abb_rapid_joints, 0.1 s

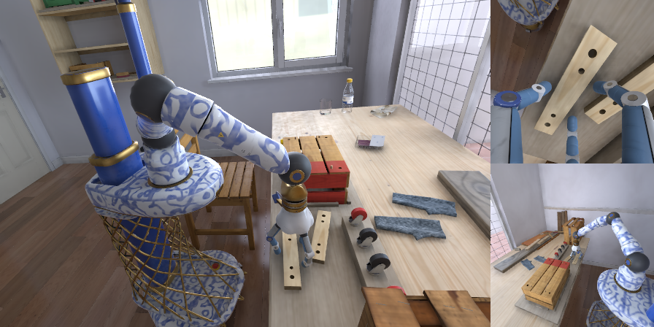R joints 51 56 50 97 -53 53 7, 530 -148 793, 0 -1 -100, 97 23 0, 73, tips 0 -45 147, 38 22 147, -38 22 147. Torso joints 494. Base. Camera 620 -635 1333, -34 81 -48, 94 33 -10
MoveAbsJ [51.4,56.4,49.9,96.8,-53.2,53.5,7.2], vmax, fine, tool0;
g_MoveTo 73.1;
Set_thumb [0.0,-44.6,146.7];
Set_index [38.5,22.3,146.7];
Set_middle [-38.4,22.3,146.7];
Set_torso [493.8];
Set_base [0.0,0.0,0.0];

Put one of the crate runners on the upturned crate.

MoveAbsJ [51.2,56.8,49.4,96.9,-53.6,52.9,7.4], vmax, fine, tool0;
Set_thumb [0.0,-44.9,146.7];
Set_index [38.7,22.5,146.7];
Set_middle [-38.7,22.5,146.7];
Set_base [0.0,-0.1,0.0];
